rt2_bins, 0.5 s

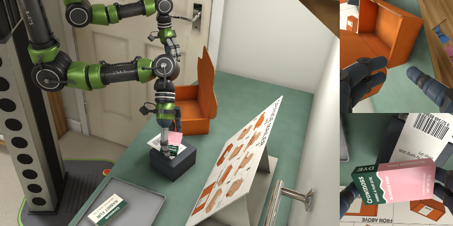R 469 -326 139, 17 -4 -98, 26 97 0, 89, tips 0 -54 145, 12 52 146, -12 53 146. L 488 167 146, 29 -71 -65, -24 60 -76, 25, tips 0 22 145, 12 -20 146, -12 -20 146. Base. Camera 437 -1145 908, 2 78 -62, 100 -1 2

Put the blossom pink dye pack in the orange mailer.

0 161 211 134 128 127 158 104 128 128 128 128 128 128 128 128 128 128 128 128 128 128 128 203 128 128 128 128 128 128 128 128 128 128 128 128
